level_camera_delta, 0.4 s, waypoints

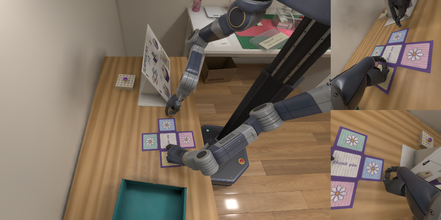R 104 741 501, 39 91 -16, -84 42 33, 0, tips 32 78 94, 29 109 121, 5 41 64, -10 38 59, -22 38 55. L 88 781 270, -1 100 1, 78 2 -63, 0, tips 33 -78 95, 29 -112 120, 5 -41 64, -10 -38 59, -22 -38 54. Base. Camera 788, 4 82 57, 100 -5 0

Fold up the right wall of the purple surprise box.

R500517500t501500500i500500500m500500500r500500500l500500500 L501504499499500499500t500500500i500507503m500500501r500500500l500500500 B500500500
